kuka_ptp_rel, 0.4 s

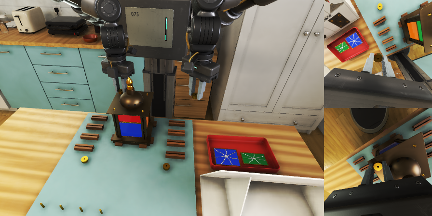R joints 119 7 -109 119 -63 19 33, 412 -52 190, 0 0 -100, 20 98 0, 24. L joints 127 33 -116 120 -72 25 139, 458 239 243, 0 0 -100, -57 -82 0, 23. Torso joints 780. Base. Camera 1005 224 610, -77 -14 -63, -19 98 1

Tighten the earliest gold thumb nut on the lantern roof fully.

R: PTP_REL {A1 -0.25, A2 0.11, A3 0.47, A4 -0.04, A5 -0.48, A6 0.00, A7 16.75}
R: GRIP(14.5)
L: PTP_REL {A1 0.07, A2 0.05, A3 0.01, A4 0.01, A5 -0.03, A6 0.07, A7 -0.04}
L: GRIP(0.0)
